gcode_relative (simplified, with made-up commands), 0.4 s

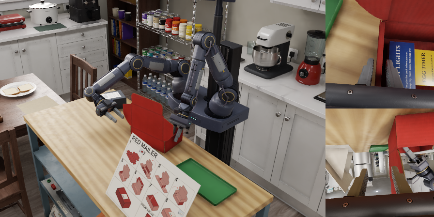R 621 -80 125, -18 92 -34, -98 -19 0, 44. L 446 170 52, 56 11 -82, 19 -98 0, 22. Base. Camera 1497 1282 1075, -58 -66 -48, -76 65 2

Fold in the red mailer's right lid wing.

T1 G91 G1 X-38.6 Y1.2 Z0.4
T2 G91 G1 X-0.2 Y-0.4 Z0.5 A0.0 B0.0 C0.0 S0.4
